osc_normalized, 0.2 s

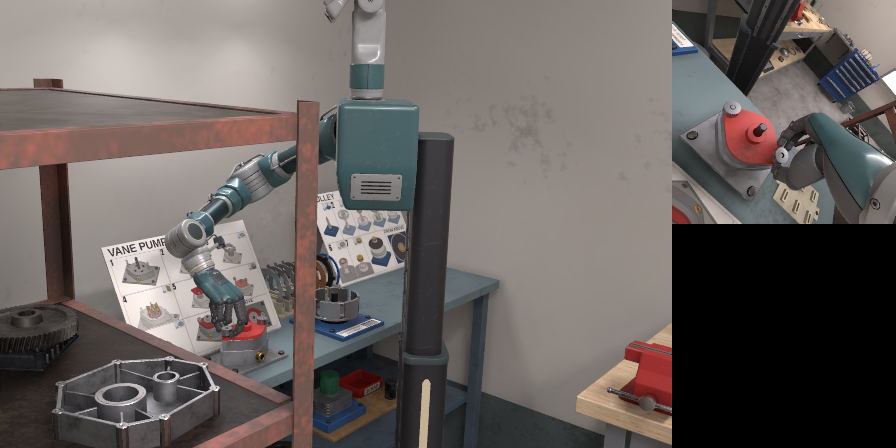R 349 8 95, 1 0 -100, -87 49 -1, 26, tips 15 27 124, 23 68 125, 6 69 125, -10 40 65, -21 39 59. Base. Camera 138 1567 706, -2 -97 -23, -100 1 3

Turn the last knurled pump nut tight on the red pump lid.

[-0.006, 0.006, 0.004, -0.002, -0.004, 0.618, 0.42, 0.000, -0.027, 0.007, 0.004, 0.004, 0.006, 0.000, 0.000, 0.000, 0.000, 0.000, 0.000, 0.000, 0.000, 0.000, 0.000, 0.000, 0.000]
